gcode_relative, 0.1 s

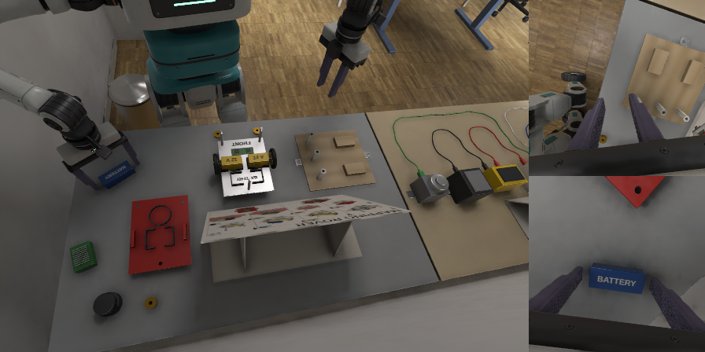R 342 -329 27, 0 0 -100, 37 -93 0, 116. L 339 330 183, 0 0 -100, 97 24 0, 41. Base. Camera 813 -123 736, -40 25 -88, 37 93 10

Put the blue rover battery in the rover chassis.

T1 G91 G1 X0.0 Y0.0 Z0.0 A0.0 B0.0 C0.0 S76.0
